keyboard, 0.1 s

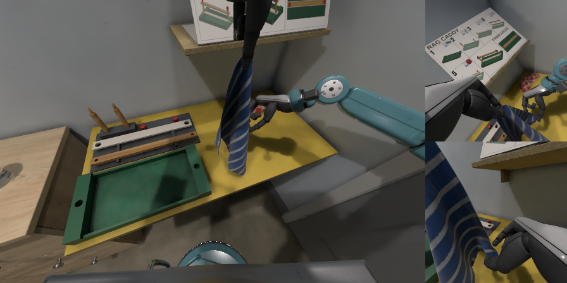R 114 331 330, -60 71 -37, -53 0 85, 16, tips 15 25 124, 16 68 125, 6 43 74. L 59 108 274, 13 98 11, 1 11 -99, 0, tips 15 -40 125, 17 -51 126, 6 -45 63. Base. Head -2 52. Camera 480, 0 79 62, 100 0 0

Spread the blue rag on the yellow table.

R> x6 thumb 0 1 0 index 0 -1 0
